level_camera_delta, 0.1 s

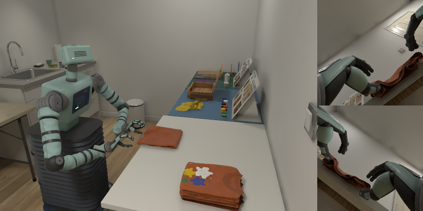R -179 688 1229, 97 23 -3, 22 -97 -6, 34, tips 13 16 104, 18 62 105, 3 63 105. L -127 665 1347, 83 23 -51, -23 97 7, 33, tips 13 -17 104, 18 -62 105, 4 -62 105. Base. Camera 690, -1 35 94, 100 3 0

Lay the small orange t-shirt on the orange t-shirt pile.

R500498503499501500501t500500500i500500500m500500500 L493502507500497500501t500500500i500500500m500500499 B500500500
